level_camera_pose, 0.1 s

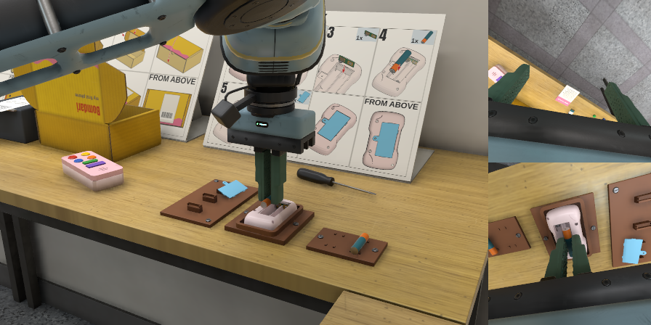R 34 298 689, 1 100 0, -86 1 51, 9. L -508 73 698, 0 100 0, -100 0 10, 110. Camera 1145, 0 34 94, 100 1 0
R508574422501600500414501551009 L373518424500600500400500510110

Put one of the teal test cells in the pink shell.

R508576422501600500414501551000
